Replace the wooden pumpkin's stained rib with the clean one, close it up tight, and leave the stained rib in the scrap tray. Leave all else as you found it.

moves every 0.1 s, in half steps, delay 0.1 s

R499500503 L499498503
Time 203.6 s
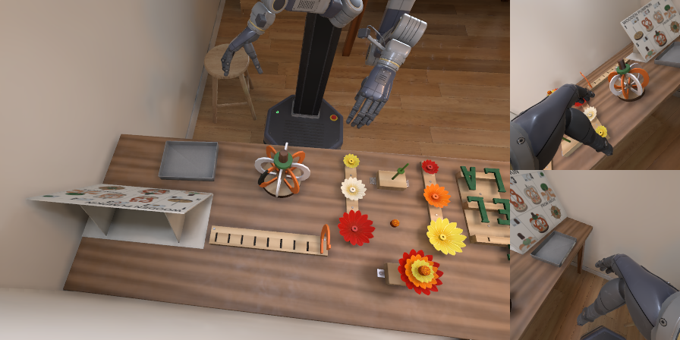C565 R486674425506591459401510509096t515488623i521606624m504606625r487607622l472604602e574655476 L572672382475596490537519591096t515512623i521394624m504394625r487393622l472396602e612688457

R499496503 L499494503
R501484502e500484500 L499484503e500486500
R501470502e501468502 L499470503e501470502
R499458503e499460498 L501458502e500460500
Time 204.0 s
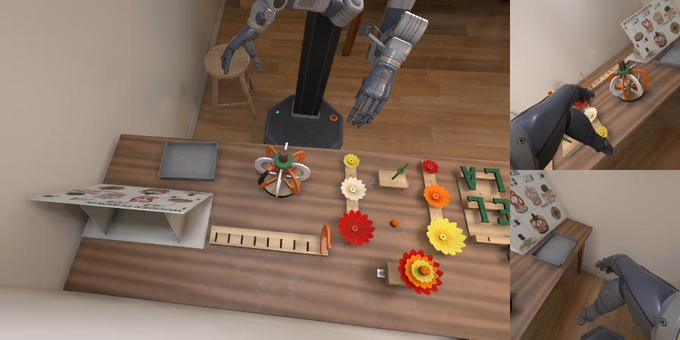C565 R486670425506591459401510509096t515488623i521606624m504606625r487607622l472604602e574652476 L572669382474596490537519591096t515512623i521394624m504394625r487393622l472396602e612684457

R499450503e499456492 L501450502e499456492
R499450503e500456494 L499450503e499456492
R501454502e500456496 L499454503e499458496
R499458503e499460498 L499458503e499460498
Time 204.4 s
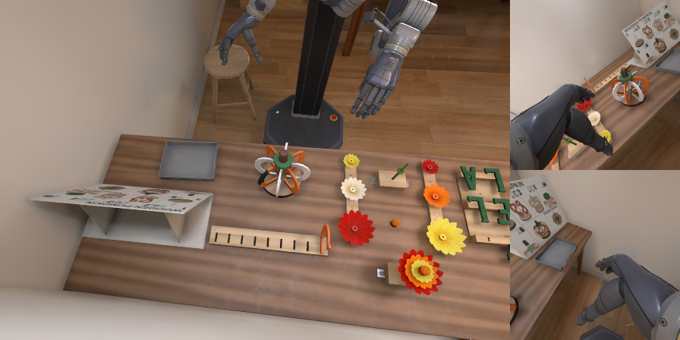C565 R486660425506591459401510509096t515488623i521606624m504606625r487607622l472604602e574645475 L572659382475596490537519591096t515512623i521394624m504394625r487393622l472396602e612677456

R499460503e500462500 L501460502e500460500
R499460503e500460500 L501458502e500460500
R499460503e500458500 L499458503e500460500
R499460503e500460500 L499458503e500460500
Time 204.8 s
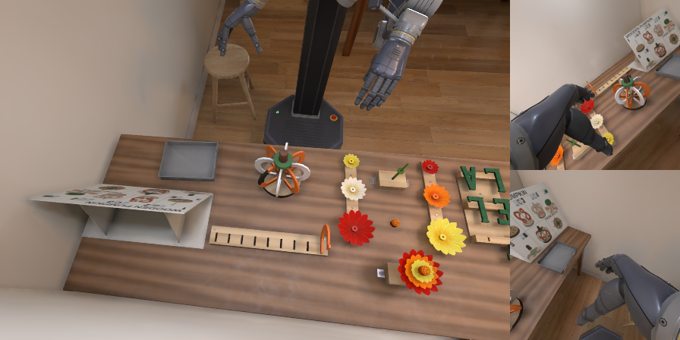C565 R486650425506591459401510509096t515488623i521606624m504606625r487607622l472604602e574633475 L572649382474596490537519591096t515512623i521394624m504394625r487393622l472396602e612666455

R501460502e500460500 L499462503e501460502
R501466502e500462504 L499466503e500462506
R499476503e499468509 L501476502e502466512
L499488503
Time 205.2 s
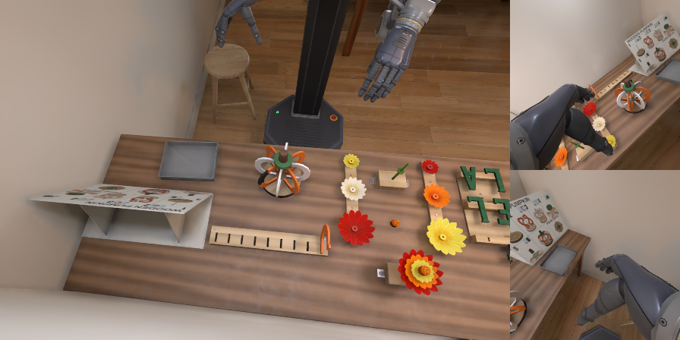C565 R486643425506591459401510509096t515488623i521606624m504606625r487607622l472604602e574627475 L572642382474596490537519591096t515512623i521394624m504394625r487393622l472396602e612659456

R501498502
hold
hold
L501498502
